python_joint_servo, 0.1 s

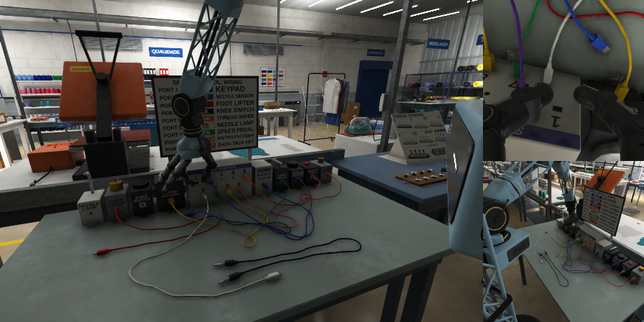R joints 8 57 4 89 -24 28 -54, 826 -96 135, 12 -14 -98, 36 93 -9, 21, tips 0 -23 175, 30 125 156, 0 21 178, -30 125 156. Torso joints 714. Camera 196 412 451, 61 -73 -30, -77 -64 -1
arm.servo_j([0.133, 1.002, 0.078, 1.554, -0.418, 0.489, -0.940])
arm.gripper.move(0.021)
arm.move_thumb(0.000, -0.023, 0.175)
arm.move_index(0.030, 0.125, 0.156)
arm.move_middle(0.000, 0.021, 0.178)
arm.move_ring(-0.030, 0.125, 0.156)
torso.move(0.714)

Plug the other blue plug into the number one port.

arm.servo_j([0.184, 0.948, 0.143, 1.657, -0.477, 0.434, -1.082])
arm.gripper.move(0.027)
arm.move_thumb(0.000, -0.027, 0.176)
arm.move_middle(0.000, 0.025, 0.179)
